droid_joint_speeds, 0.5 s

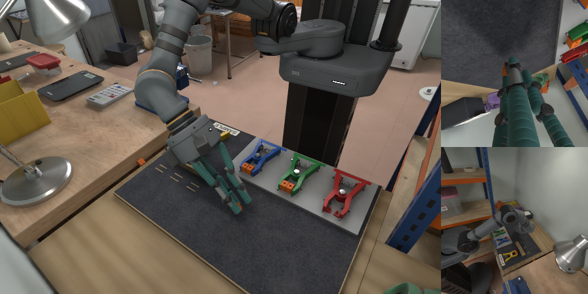R joints 38 -33 52 90 34 65 17, 605 55 61, 1 64 -76, -97 -17 -16, 21. Torso joints 763. Base. Camera 902 260 529, -59 -48 -65, -59 81 -7

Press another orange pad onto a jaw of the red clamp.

[-0.04, -0.20, 0.23, 0.40, 0.92, 0.14, 0.39, 0.93, 0.001, 0.000, 0.000, 0.000]
